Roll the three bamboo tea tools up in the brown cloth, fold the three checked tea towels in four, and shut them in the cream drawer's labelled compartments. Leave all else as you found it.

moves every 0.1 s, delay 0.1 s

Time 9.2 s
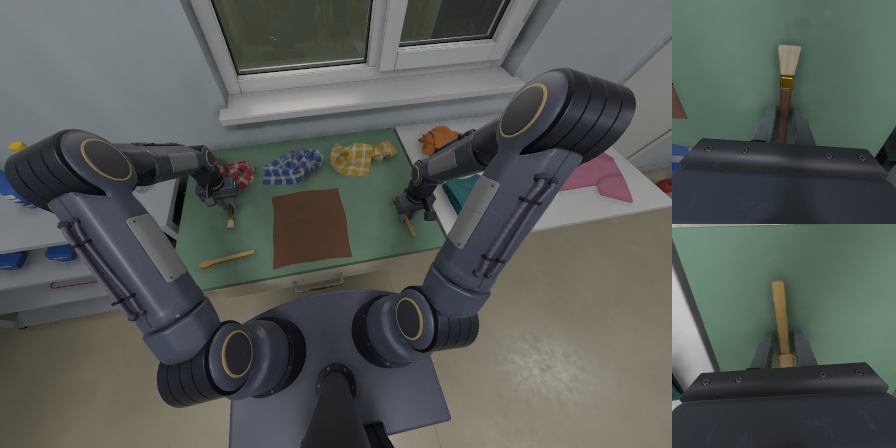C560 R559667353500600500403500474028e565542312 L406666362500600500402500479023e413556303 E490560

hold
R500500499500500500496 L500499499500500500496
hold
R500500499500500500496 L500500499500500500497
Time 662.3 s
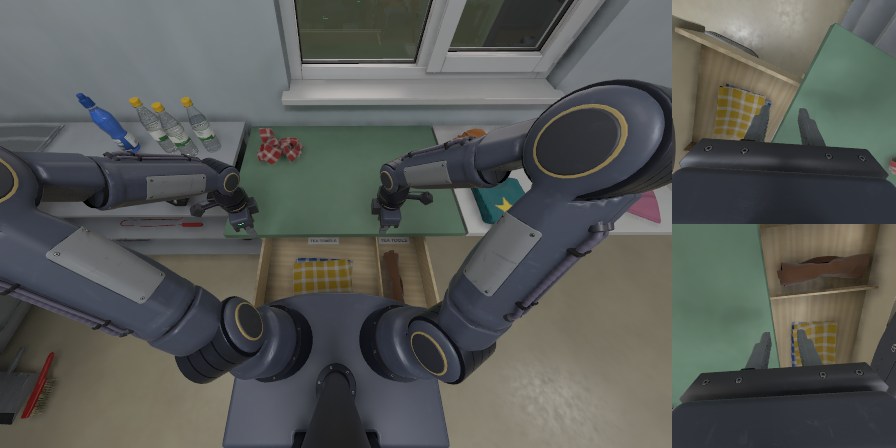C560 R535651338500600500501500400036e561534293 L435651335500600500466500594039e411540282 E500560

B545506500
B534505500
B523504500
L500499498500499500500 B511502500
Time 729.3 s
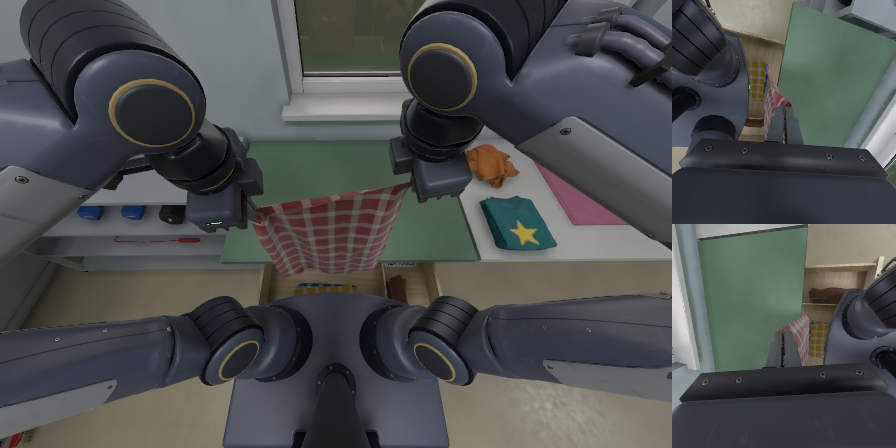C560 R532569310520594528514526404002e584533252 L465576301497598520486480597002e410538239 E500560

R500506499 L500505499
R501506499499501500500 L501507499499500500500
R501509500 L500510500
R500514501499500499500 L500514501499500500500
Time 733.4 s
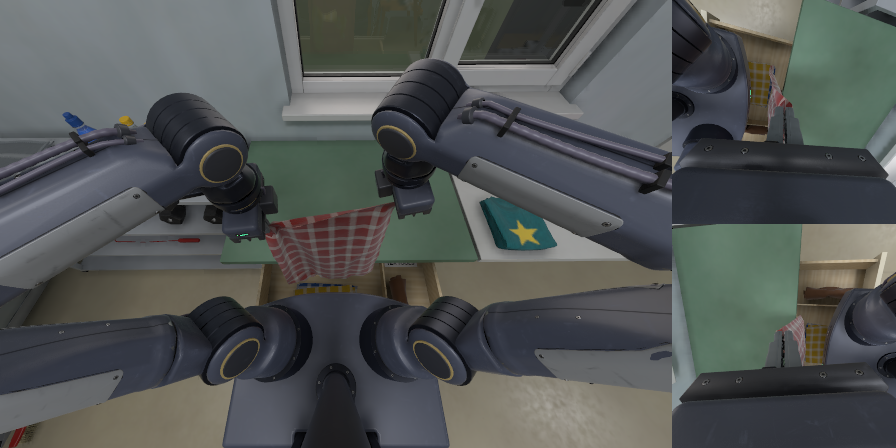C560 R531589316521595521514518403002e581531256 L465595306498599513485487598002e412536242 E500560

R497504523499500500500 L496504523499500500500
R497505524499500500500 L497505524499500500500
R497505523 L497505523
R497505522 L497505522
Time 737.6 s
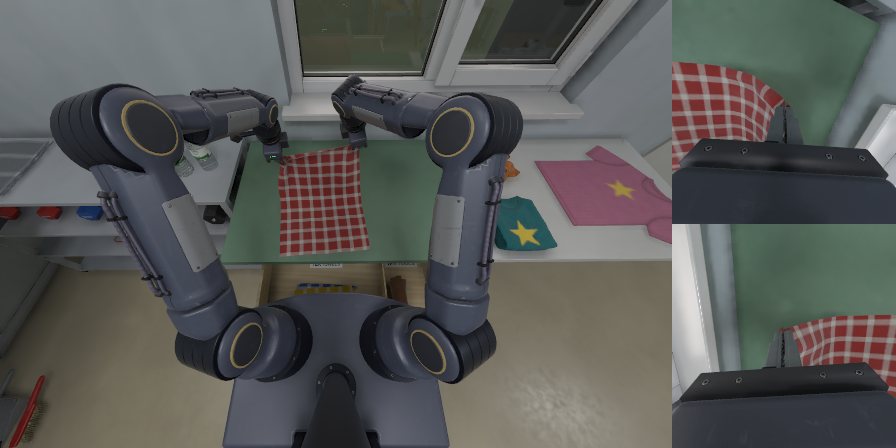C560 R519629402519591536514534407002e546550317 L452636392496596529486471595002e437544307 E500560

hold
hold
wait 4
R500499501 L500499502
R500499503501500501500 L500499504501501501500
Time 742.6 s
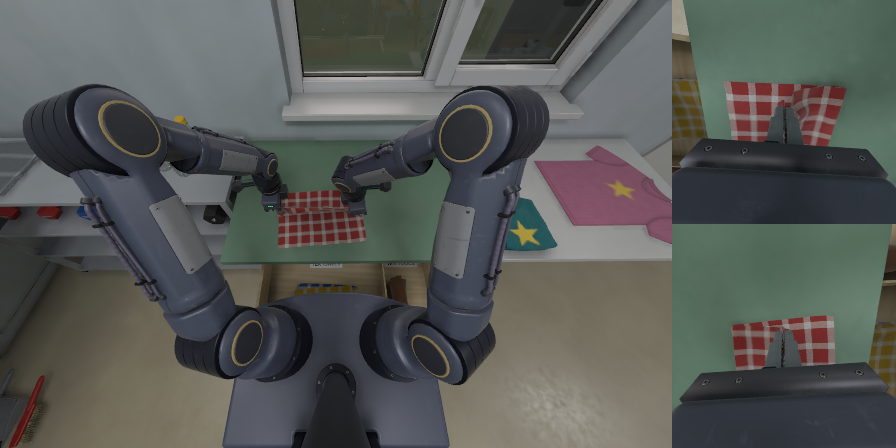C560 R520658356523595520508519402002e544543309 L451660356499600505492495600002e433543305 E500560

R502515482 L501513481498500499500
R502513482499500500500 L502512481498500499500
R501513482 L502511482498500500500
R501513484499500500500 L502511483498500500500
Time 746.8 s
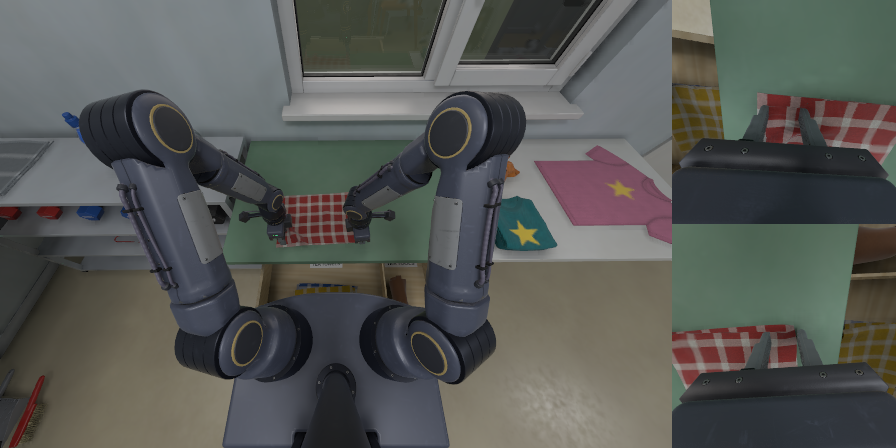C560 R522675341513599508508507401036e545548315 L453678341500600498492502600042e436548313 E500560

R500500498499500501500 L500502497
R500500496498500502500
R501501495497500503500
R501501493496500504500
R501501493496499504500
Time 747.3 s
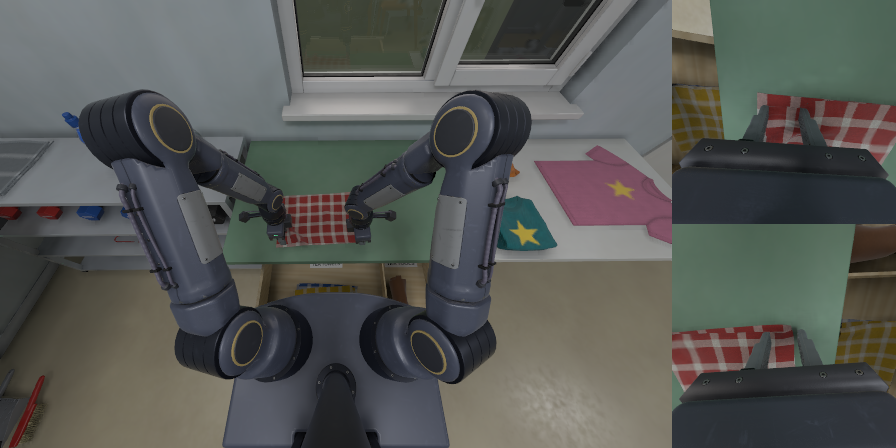C560 R522676339511599505508505400036e547549316 L453678341500600498492502600042e436548313 E500560

R500501494497499504500
R500500495498500503504
R501496497 L500498497
R500492499 L500493497
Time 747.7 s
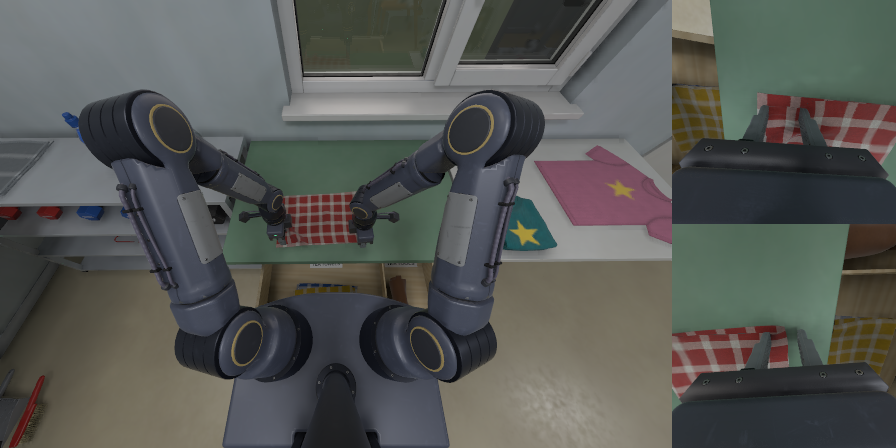C560 R522676337505600501508500400036e552550317 L453678341500600498492502600042e436548313 E500560

R500486499 L500487498
R500482499 L500481499
R501482499 L501480499
R501484499 L500482499
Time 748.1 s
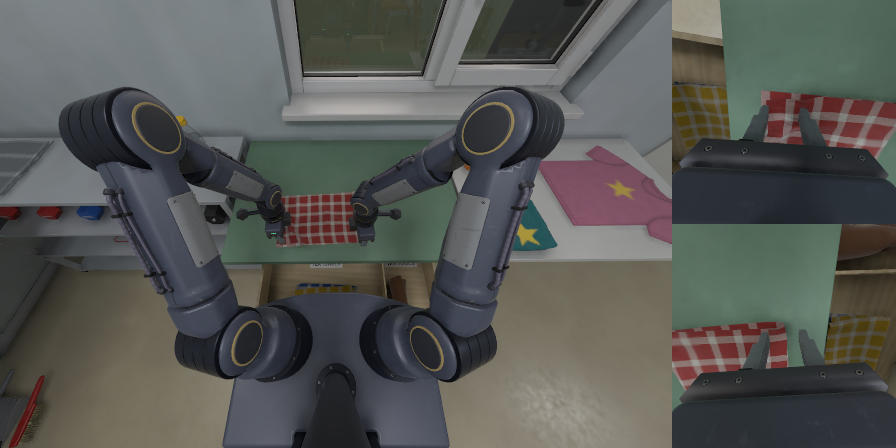C560 R522671337505600501508500400040e555547313 L453673340500600497492503600041e435545309 E500560

R500488499 L500488499
R500493499 L500493499
hold
hold
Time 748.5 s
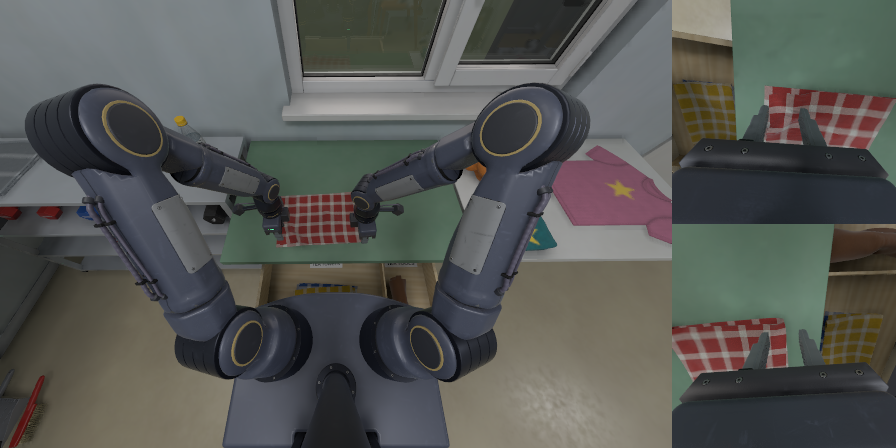C560 R522666337505600500508500400040e558544310 L453668340500600497492503600041e433543305 E500560

hold
hold
R498500499500503500504 L502500503500503500500
R496500499500506501500 L504499507500507499500
R495500499500508501500 L505499510500510499500
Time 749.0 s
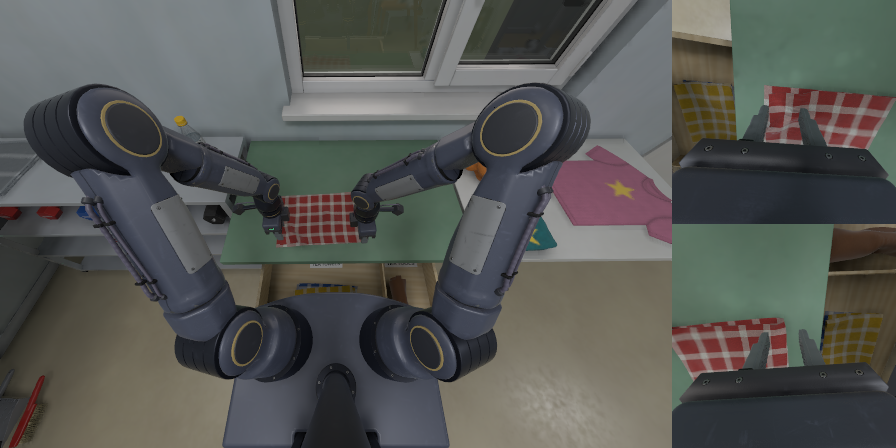C560 R522666337505600500506500400040e557544310 L453668341500600497494503600041e433543305 E500560

R494499499500510501500 L506499513501512499500
R492499499501512502500 L507499515501514500500
R491500499501513502500 L508498517501516500500
R491500498501514502500 L509498518501517499500
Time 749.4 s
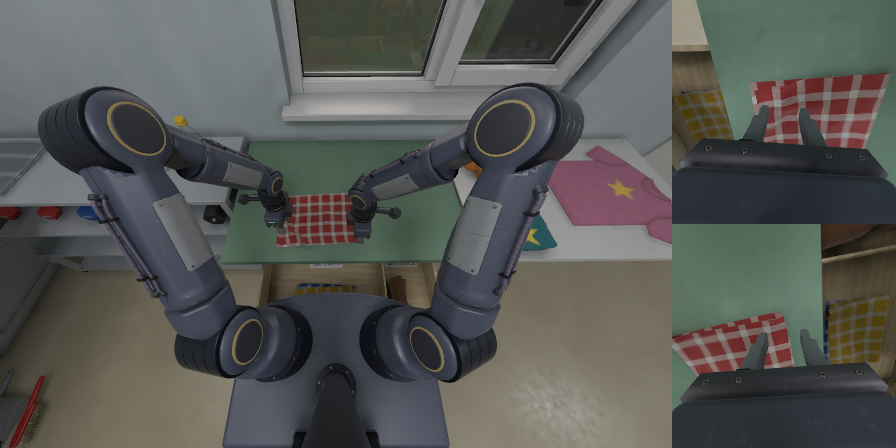C560 R519666337503600500492500400044e556544310 L455667346500600497511502599041e432545308 E500560

R490499499501515502500 L509498519500518499500
R489499499500515503500 L510499520500519499500
R489500499500516503500 L510499520501519499500
R489500499501516502500 L510499519501519499500e502510511
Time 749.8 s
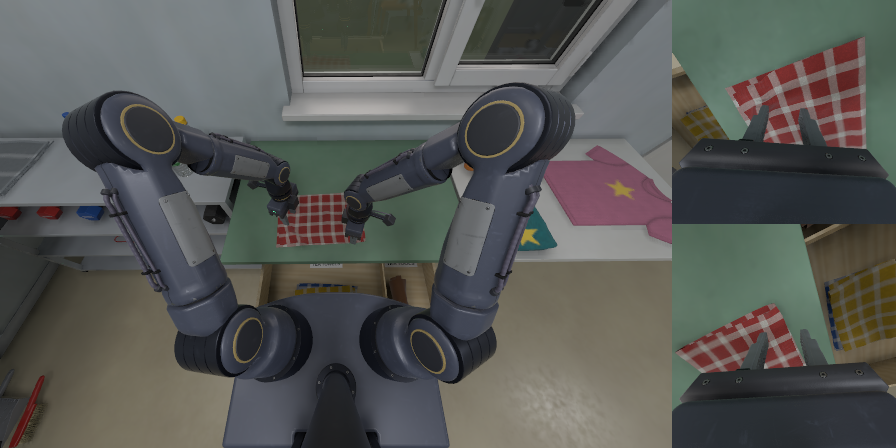C560 R514666337500600500470500405044e552544310 L459667355501600497538502593041e431549313 E500560

R489500499501516501500 L510498518500518499500e503510511
R489500499500515501500 L511498518500517499500
R490500499500515501500 L510499517501516499500
R490500499501514501500 L509500515501514499500
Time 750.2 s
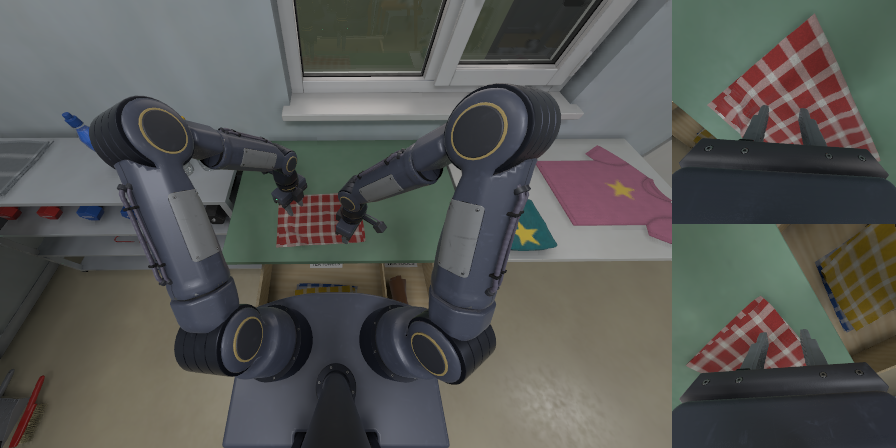C560 R509666336498600501448500415044e548543309 L464667363502600497562501579041e432554317 E500560

R489500499501514501500 L509500513500513499500
R489501499500514500500 L510501513500514500500
R489502499500515500500 L511502514501514500500
R487503499500516500500 L512502513500514500500
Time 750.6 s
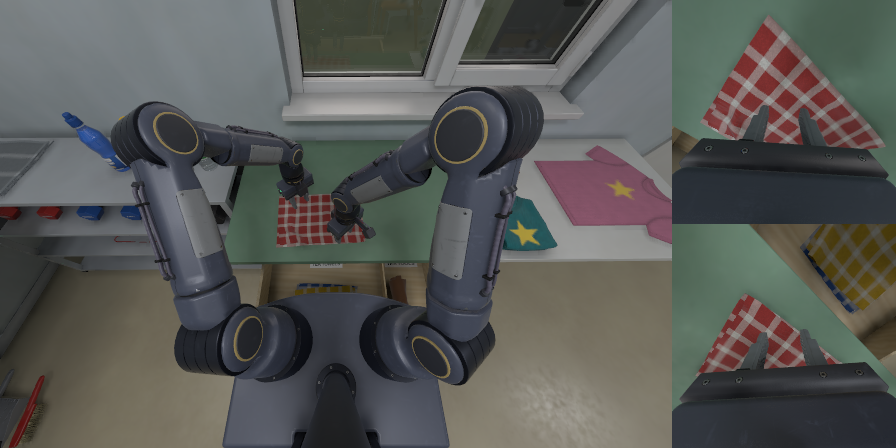C560 R505666336497600502431500428044e542543308 L468667370502600497577500564041e433558321 E500560

R487503499501516500500 L511503513500514500500
R486504499501516500500 L512504514500514500500
R486505500501516501500 L512504513500514500500
R487505499500516501500 L512505513500513500500
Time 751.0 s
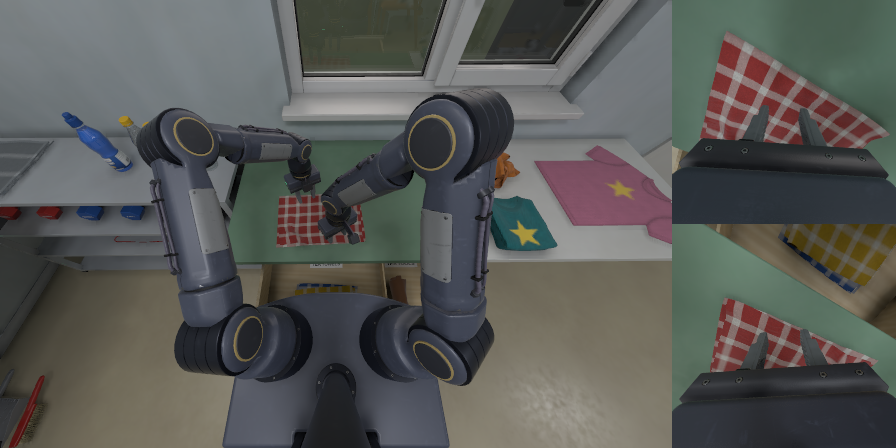C560 R499668336498600504415500447044e534544307 L473669376502600496589500546041e435564326 E500560

R487505499500516500500 L512505513500513499500
R486505499500515500500 L512505511500513500500
R488505499501514500500 L510505510500511500500
R490505500501513500500 L510504509500510500500
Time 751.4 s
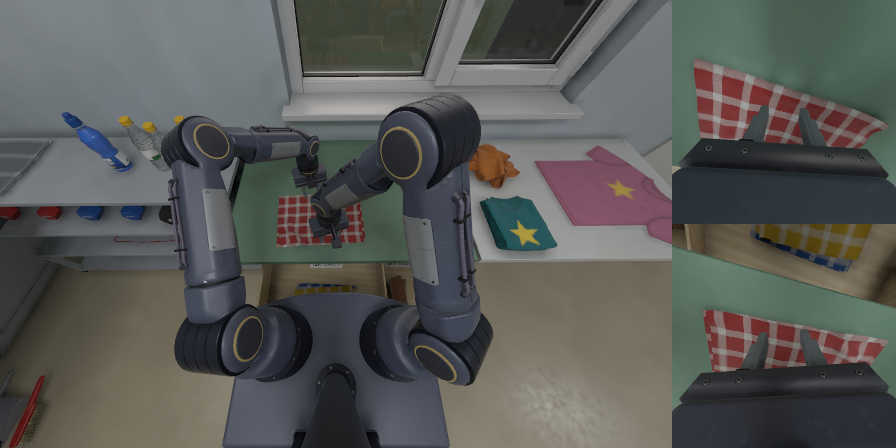C560 R493671336499600504405500468044e526546306 L478671382501600495596500527041e439570330 E500560

R490504499500512500500 L509503509500509500500
R491504499500510500500 L508503507500508500500
R492503499501508501500 L507503505500507500500
R495502499501505501500 L504502504500505500500
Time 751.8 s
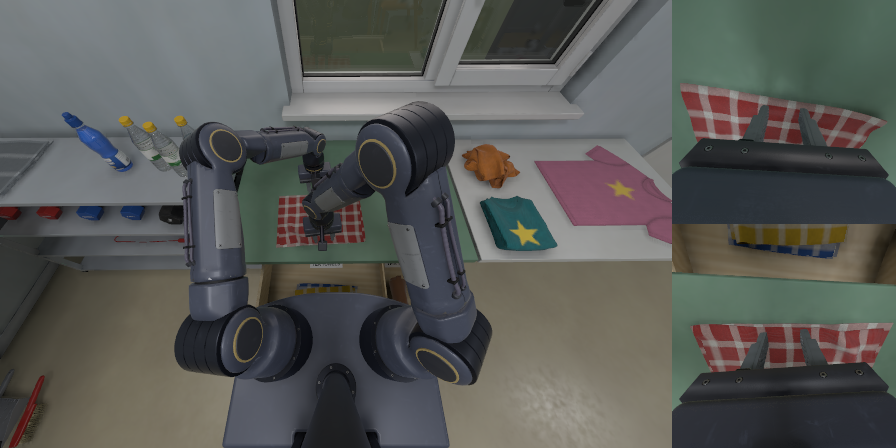C560 R488673336500600505401500486044e519548305 L481673386500600495599500513041e442575333 E500560

R498501499500504500500 L503501502500503500500
L502500501
R500499500
hold
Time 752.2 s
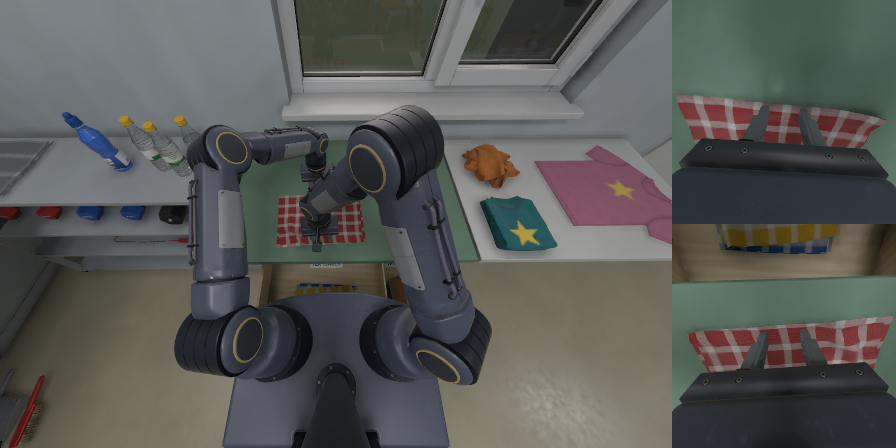C560 R487674336500600505400500492044e517548305 L483674387500600494600500508041e443577334 E500560

hold
R500500499 L500500499
R501501499 L500502499
R501502499 L500504499
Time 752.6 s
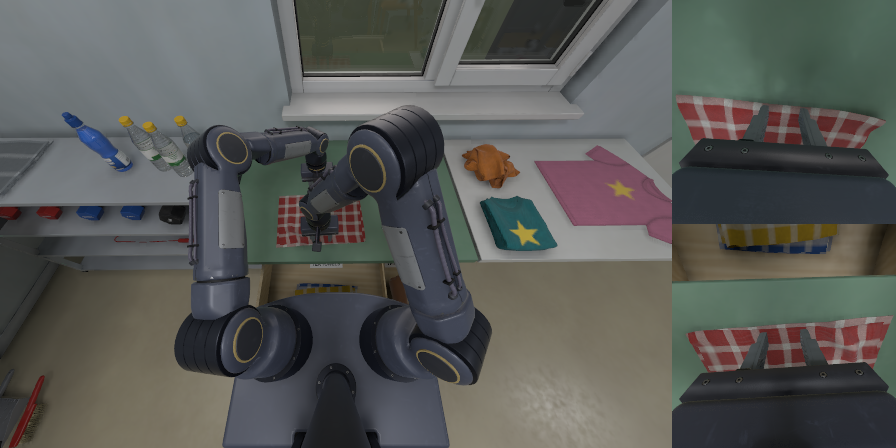C560 R487674336500600505400500492044e517548305 L483674388500600495600500508041e443577334 E500560

R501503499 L500505500
R500503499 L500506500
R501502499 L500507499
R501502499 L500506499
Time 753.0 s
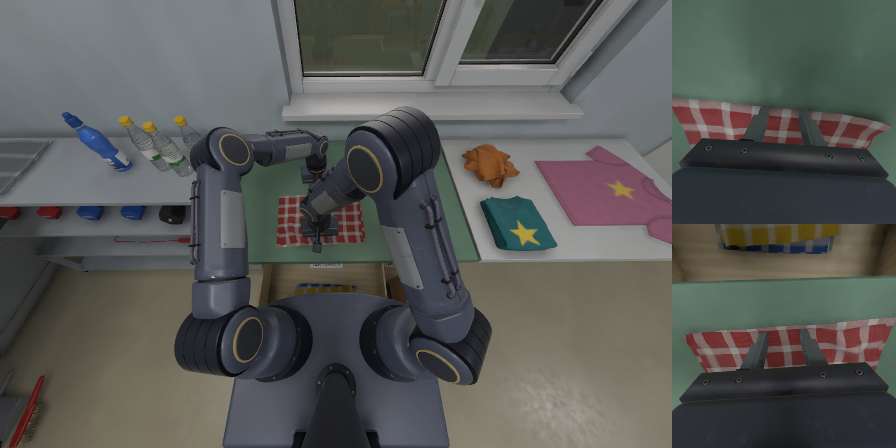C560 R487675336500600505400500492044e517549305 L483677388500600494600500508041e443579335 E500560

R501502498 L500505499
L501503500
R500500499 L501502500
hold
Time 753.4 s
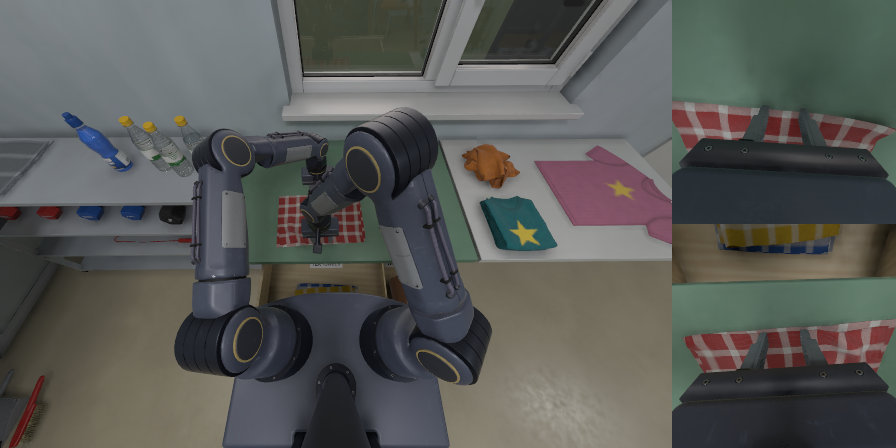C560 R487676336500600505400500492044e516550306 L483679388500600495600500508041e444580336 E500560

hold
hold
L500502499501500500492
hold
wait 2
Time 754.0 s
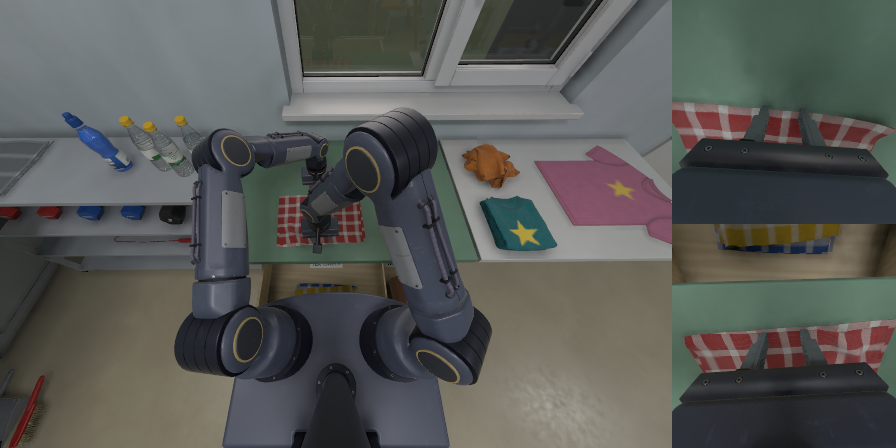C560 R487676336500600505400500492044e516550306 L483679388500600495600500508034e443580336 E500560

L500502498500500500494
hold
hold
L501502499500500500495
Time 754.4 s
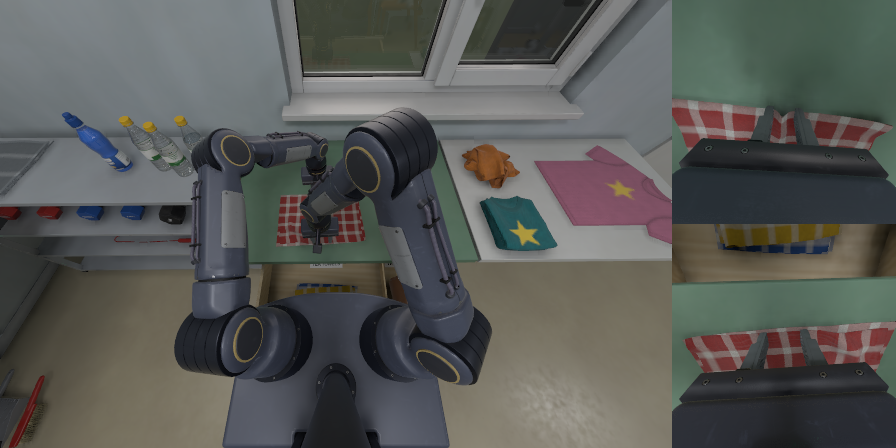C560 R487676336500600505400500492044e516550306 L482679388501600495600500509028e443580336 E500560

hold
hold
L500502498500500500495
hold
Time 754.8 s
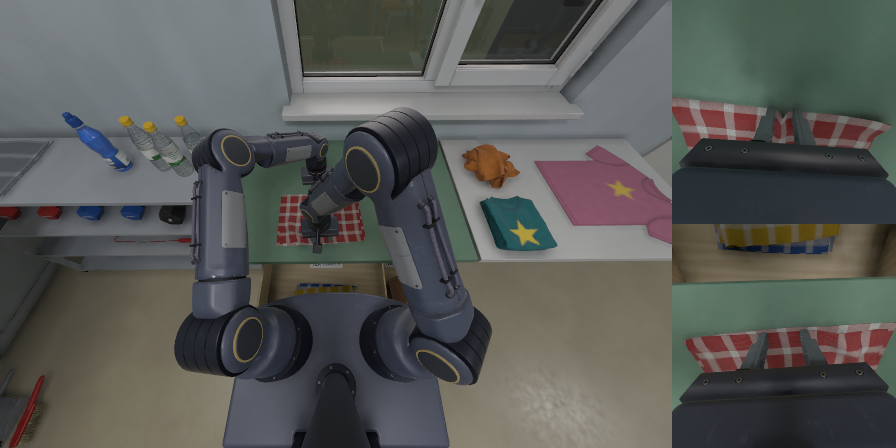C560 R487676336500600505400500492044e516550306 L483679388501600495600500509023e443580336 E500560

hold
L500502499500501500494
hold
hold
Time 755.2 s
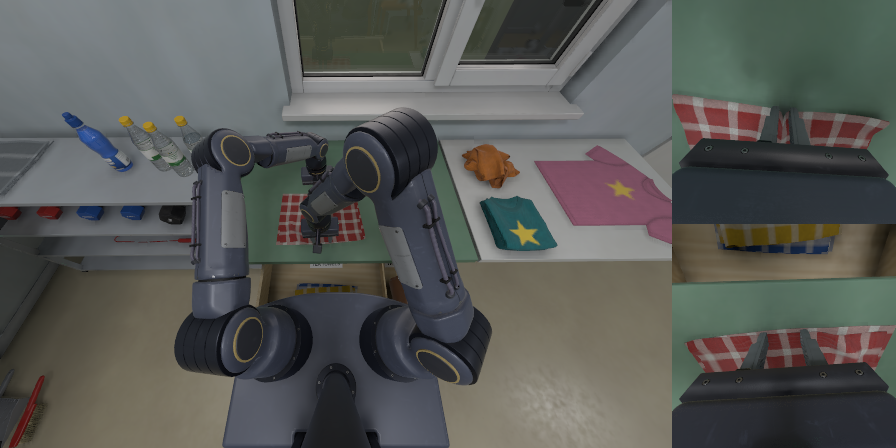C560 R487676336500600505400500492044e516550306 L482679388501600495600500508013e443580336 E500560

L501502498500500500496
hold
hold
L500502499500500500497
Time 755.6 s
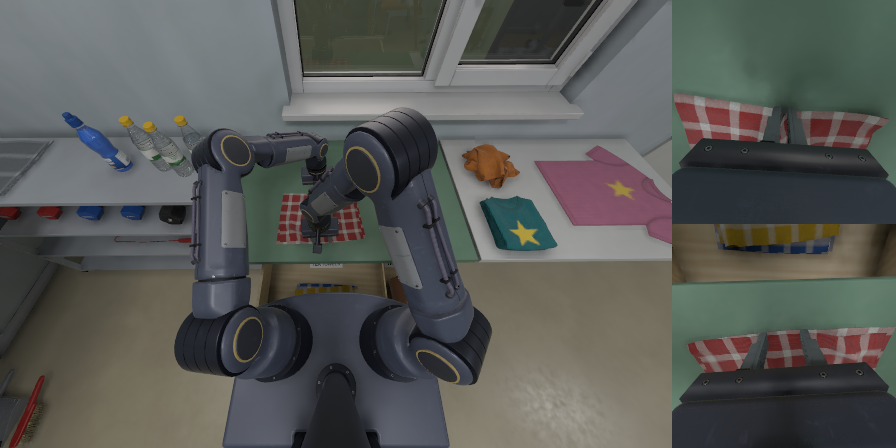C560 R487676336500600505400500492044e516550306 L483679388501600495600500508008e443580336 E500560

hold
L501502498500500500497
hold
hold
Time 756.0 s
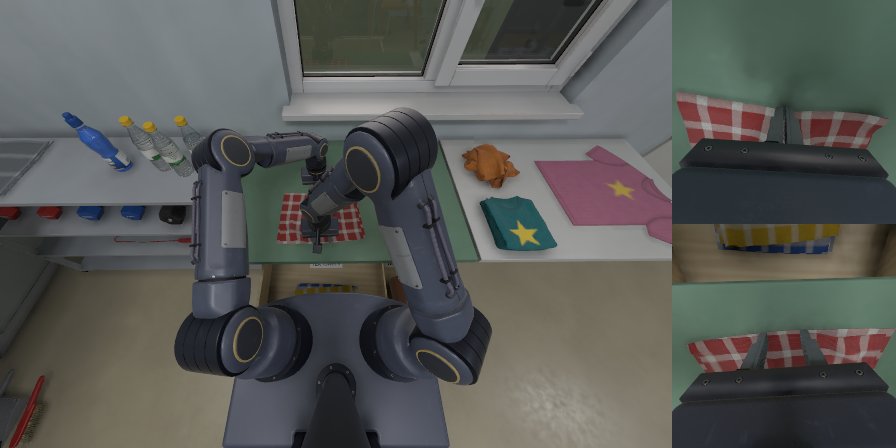C560 R487676336500600505400500492044e516550306 L483679388501600495600500508002e443580336 E500560

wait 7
R501501500
R501502501
R500502501
R500502501
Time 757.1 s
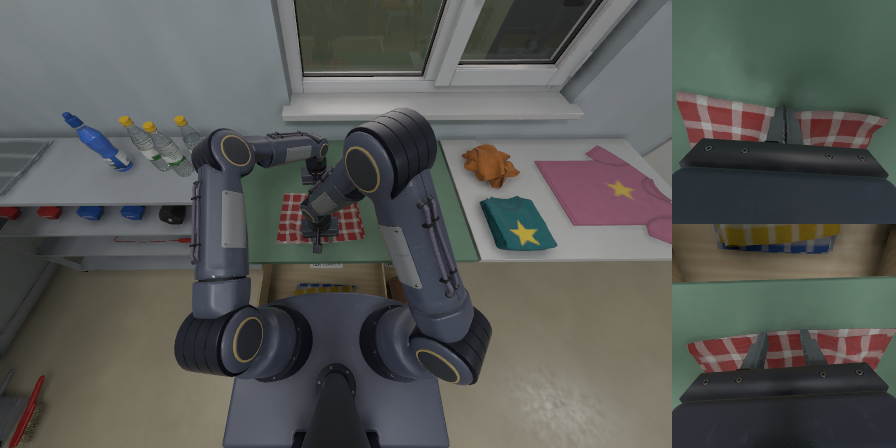C560 R487677336500600505400500492044e516550306 L483679388501600495600500508002e443580336 E500560

R500503500
R500503500
R500503500
R501503500
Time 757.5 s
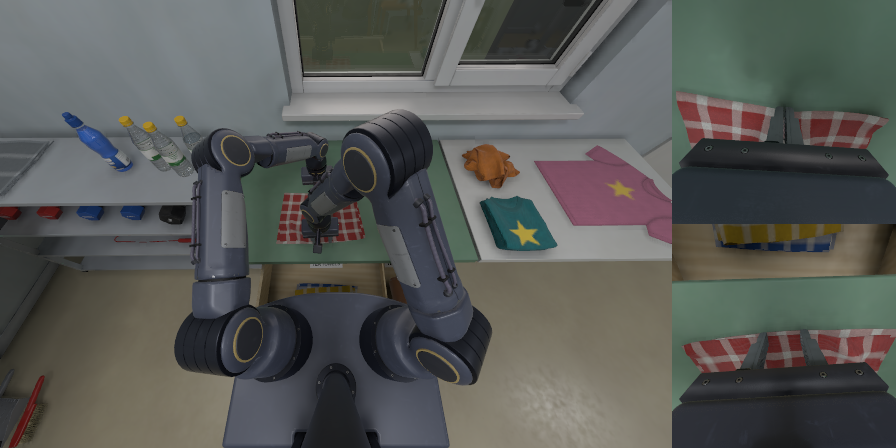C560 R487678337500600505400500492044e516551307 L483679388501600495600500508002e443580336 E500560

R501502499
R501503499 L500502499
hold
R501503499500500500492
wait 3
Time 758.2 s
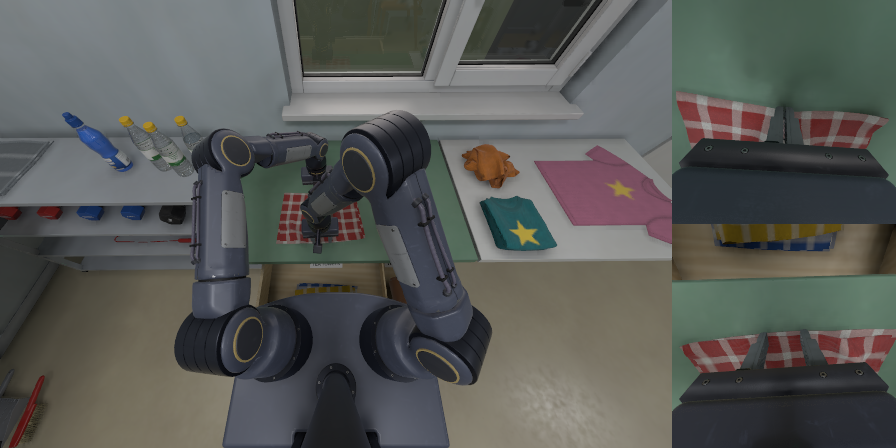C560 R487678337500600505400500492044e515551308 L482679388501600495600500508002e443580336 E500560

hold
hold
R501503499500500500495
hold
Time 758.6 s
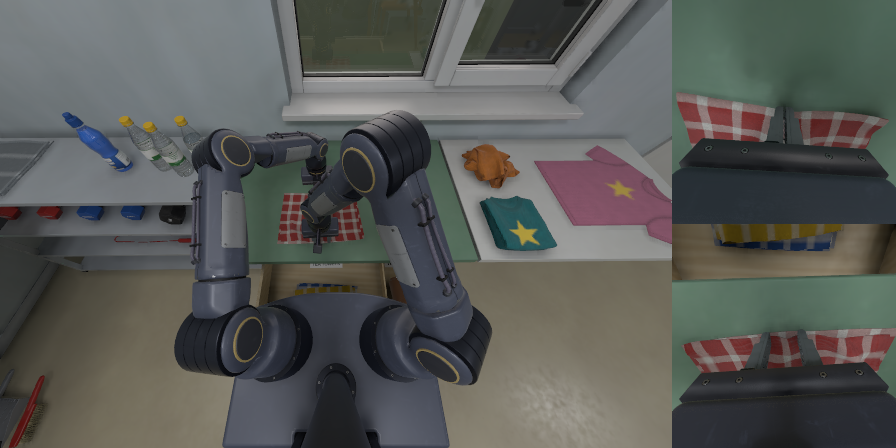C560 R487678337500600505400500492032e515551308 L482679388501600495600500508002e443580336 E500560

R501503499500500500493
hold
R501503498500500500495
hold
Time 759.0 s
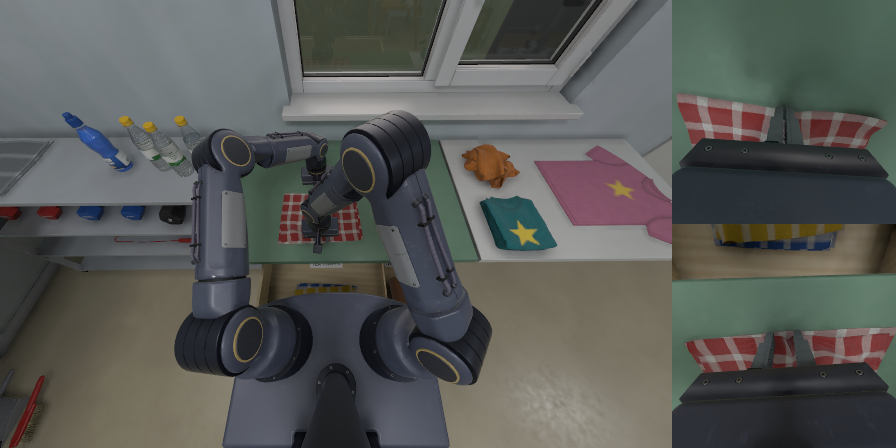C560 R487678337500600505400500492022e515551307 L482679388501600495600500508002e443580336 E500560

R500503498500500500493
hold
R501503499500500500495
hold
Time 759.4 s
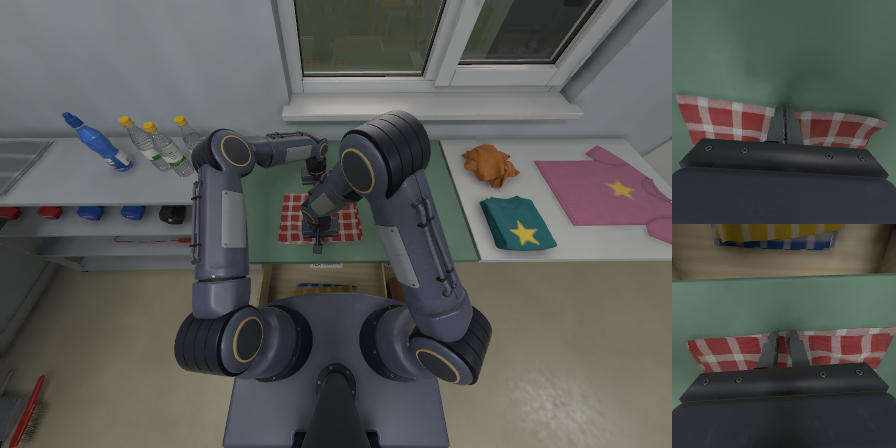C560 R487678337500600506400500492011e515551307 L482679388501600495600500508002e443580336 E500560

R501503499499500500496
hold
R501503498500500500497
hold
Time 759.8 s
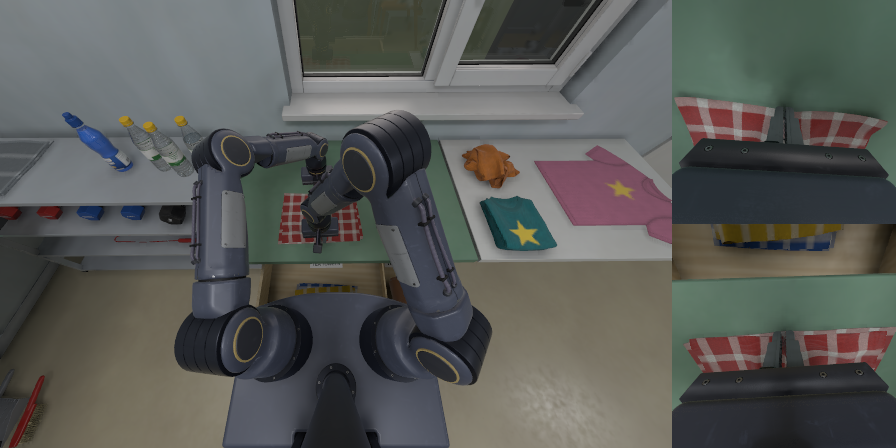C560 R487678337499600505400500492002e515551308 L483679388501600495600500508002e443580336 E500560

hold
hold
R502503498499500500497
hold
hold
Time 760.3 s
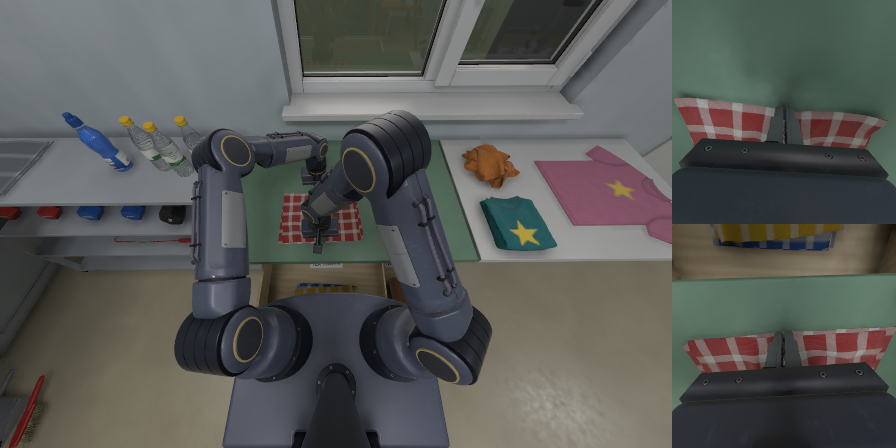C560 R487678337499600505400499492002e515551307 L483679388501600495600500508002e443580336 E500560

R501503498500500499500
hold
hold
R502502498
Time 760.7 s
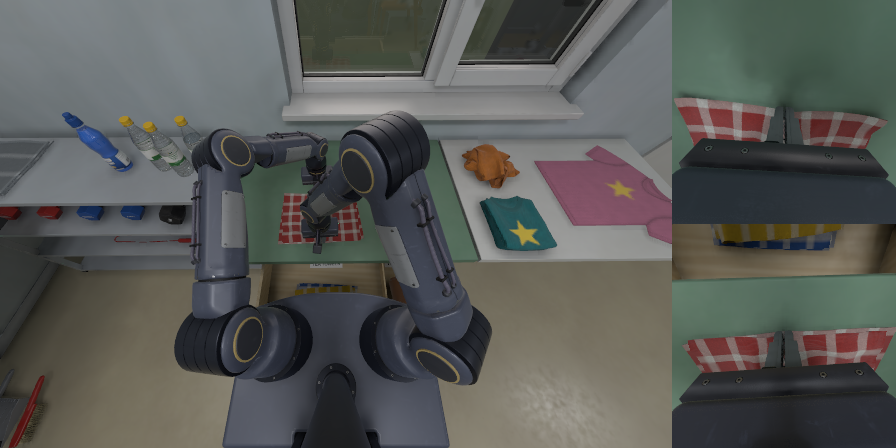C560 R487678337500600506400500492002e515551307 L483679388501600495600500508002e443580336 E500560

R502500498
R501499499
R501498499
R500499500
R500499502
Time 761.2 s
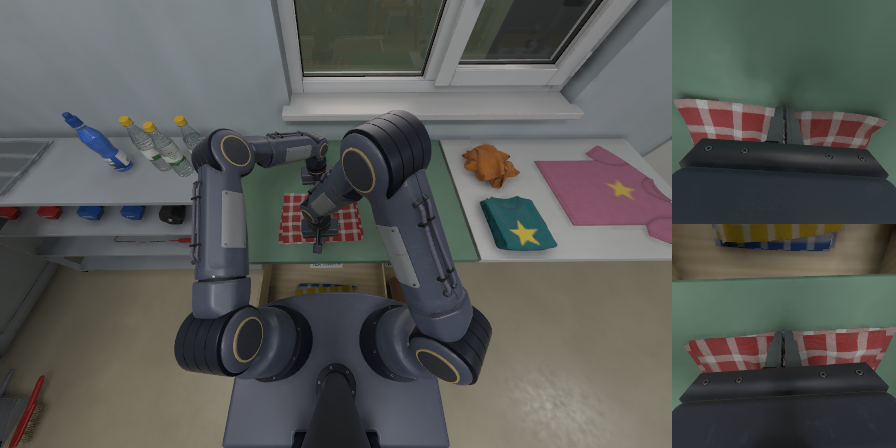C560 R487678337500600505400500492002e515551307 L483678388501600495600500508002e443580336 E500560

R500499503
R500500503
hold
R501501500
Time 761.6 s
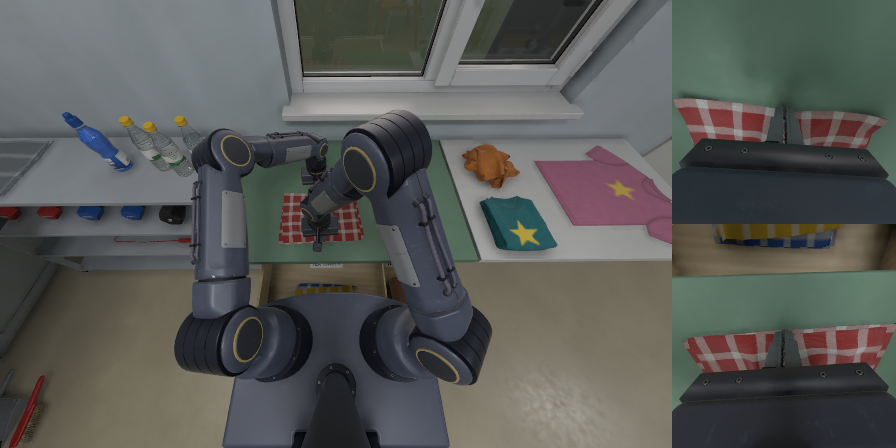C560 R487678338500600505400500492002e516552308 L482679388501600495600500508002e443580336 E500560

R501502499
R501502499500500500510
R500502499500500500506
hold
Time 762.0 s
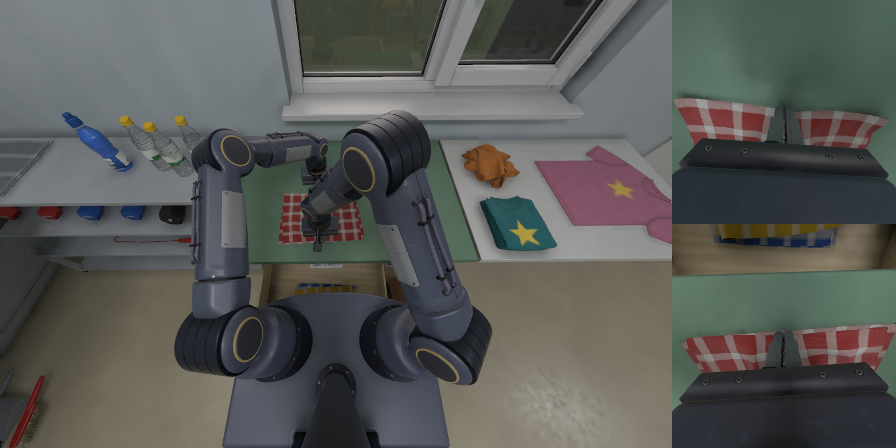C560 R487678338500600505400500492002e515552308 L483679388501600495600500508002e443580336 E500560

hold
R501502499500500500506
hold
hold
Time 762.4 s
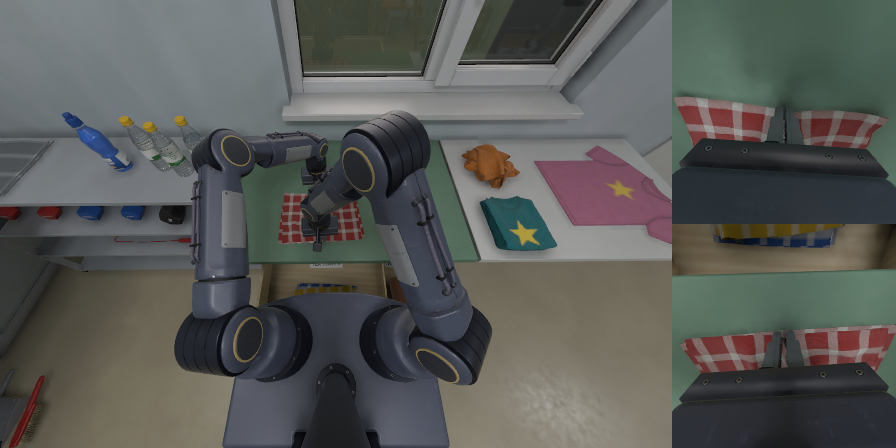C560 R487678338500600505400500492006e515552308 L482679388501600495600500508002e443580336 E500560

hold
R501502499500500500507
hold
R501502499500500500506
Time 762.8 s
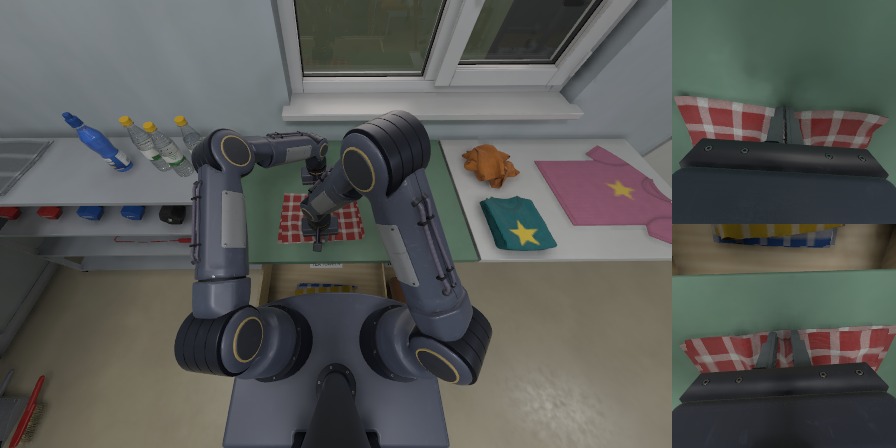C560 R487678338500600505400500492019e515552308 L483679388501600495600500508002e443580336 E500560

hold
R501502499500500500507
hold
R500502499500500500507
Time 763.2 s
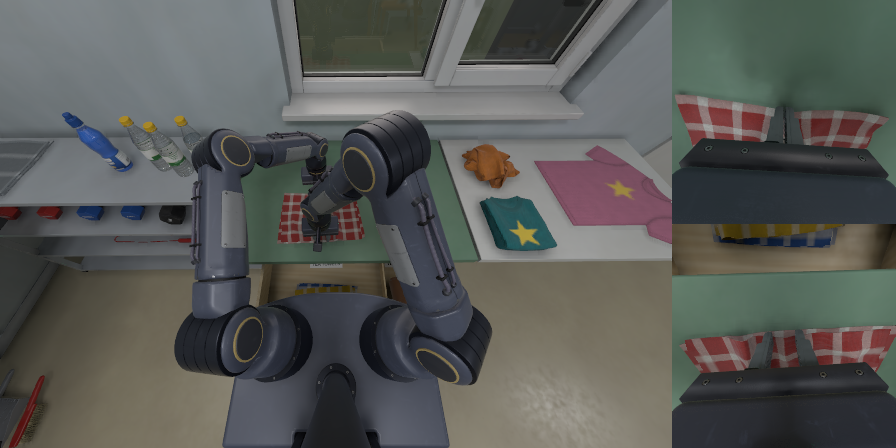C560 R487678338500600505400500492031e515552308 L483679388501600495600500508002e443580336 E500560

hold
R501502499500500500507
hold
hold
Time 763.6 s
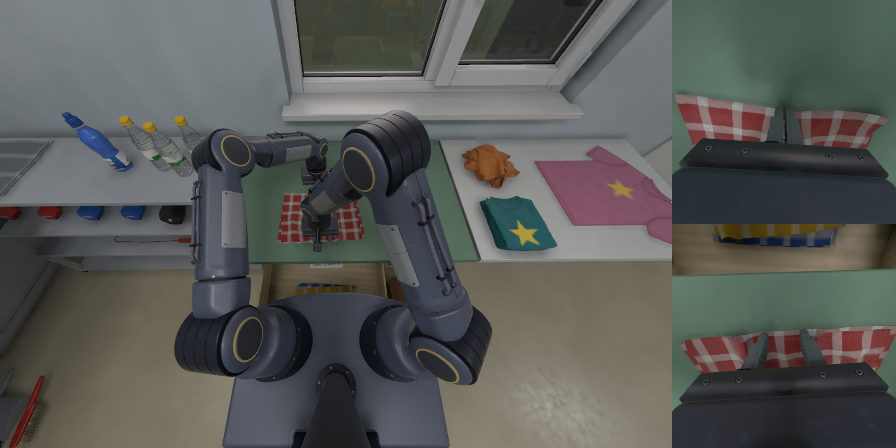C560 R487678338500600505400500492043e515552308 L482679388501600495600500508002e443580336 E500560

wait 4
R500501499501500500500
R500499498502500500500
R501497496504500501500
R501496496505500501500
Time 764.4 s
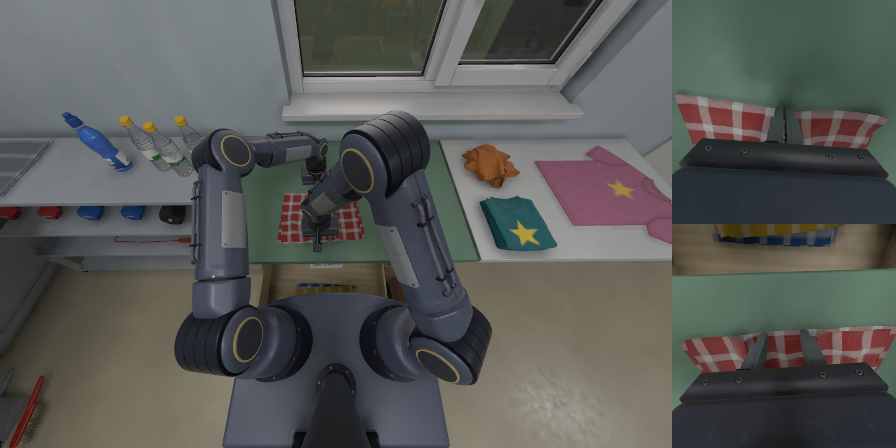C560 R487678338500600507400500492044e515551307 L482679388501600495600500508002e443580336 E500560

R500495497505500500500
R500496497504500500500
hold
hold
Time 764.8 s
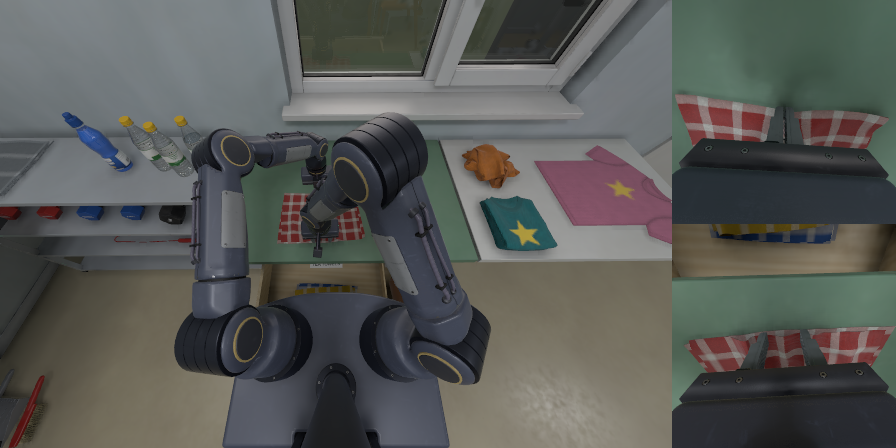C560 R487676337499599513400500492044e512549302 L483678388501600495600500508002e443580336 E500560

hold
R500500500502500500500
R500500500503500500500
R500500500504500500500
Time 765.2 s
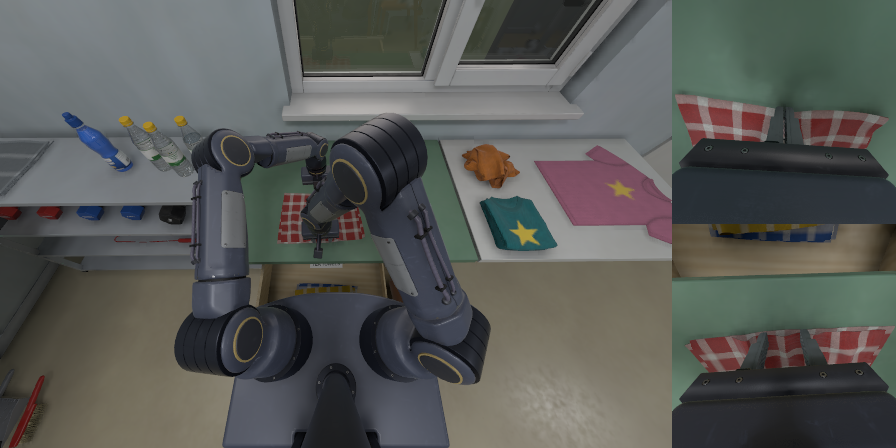C560 R487676337499599515400500492044e512549301 L482679388501600495600500508002e443580336 E500560

R501501501504500501500
R501502501503500500500
R501502500502500500500
R500502500
